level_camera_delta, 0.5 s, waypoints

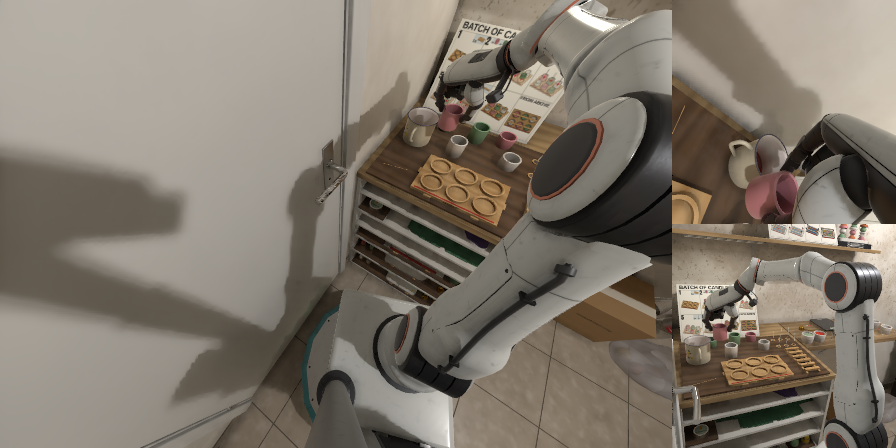R 352 405 636, 26 94 24, -65 -2 76, 32, tips 21 30 177, 22 104 178, 9 64 89, -14 61 80, -31 60 72. Camera 578, 0 86 51, 100 0 0

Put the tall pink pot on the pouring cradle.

R501563418498500500485t501511498i501489498m500500500r500500500l501499501
